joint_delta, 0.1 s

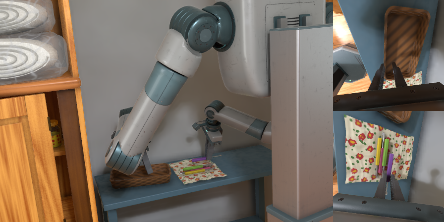R joints 8 0 -28 102 -11 -90 129, 554 -90 63, 40 -8 -91, 89 -21 40, 13. L joints 18 28 -27 99 44 -88 107, 551 215 78, 11 -28 -95, 97 -18 17, 26. Torso joints 928. Base. Camera -785 769 650, 87 -43 -22, -46 -89 -8

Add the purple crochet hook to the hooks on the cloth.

R477469454482442537534487 L500499500499500501500500 B500500500
